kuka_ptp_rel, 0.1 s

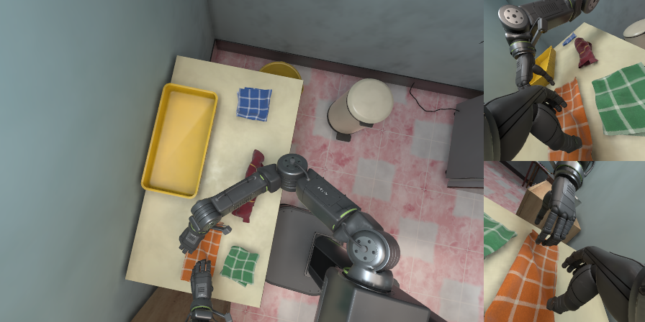R joints 44 31 -45 98 72 -69 -27, 515 -53 66, 3 11 -99, 31 94 11, 56, tips 13 5 105, 18 74 105, 3 74 105, -11 74 102, -23 74 92. L joints 112 32 -137 116 71 -13 27, 444 44 67, 1 -4 -100, -38 92 -4, 56, tips 13 -5 104, 18 -73 106, 3 -74 106, -10 -74 102, -22 -73 92. Torso joints 661. Base. Camera 418 -282 995, 2 -7 -100, -96 -27 0

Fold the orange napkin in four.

R: PTP_REL {A1 2.12, A2 -1.05, A3 -2.38, A4 -2.54, A5 1.78, A6 -0.02, A7 -2.69}
R: GRIP(56.3)
L: PTP_REL {A1 -4.15, A2 1.64, A3 5.02, A4 -1.94, A5 6.17, A6 -4.35, A7 -10.72}
L: GRIP(56.0)
